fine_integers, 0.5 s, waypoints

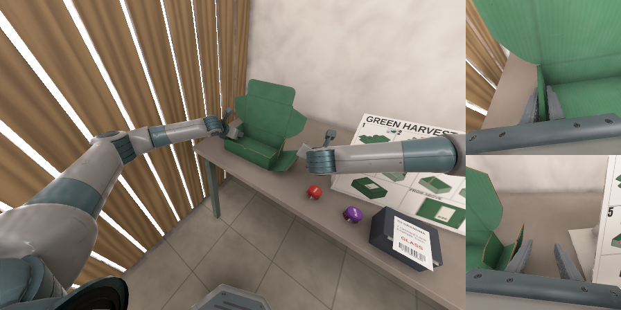R 696 -207 70, 78 -22 -59, -39 -90 -18, 54. L 850 148 28, 73 -32 -60, -40 -92 0, 17. Base. Head 13 42. Camera 136 19 527, 72 17 -67, 23 -97 0
69555,-20660,7001,26908,-6806,14158,5385,84982,14834,2814,25995,-5434,13044,1686,0,0,0,2281,7339

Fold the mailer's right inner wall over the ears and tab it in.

72123,-15492,8606,27534,-7961,14978,5385,85202,14835,2329,25819,-5351,13319,1686,-1,4,-2,2289,7332
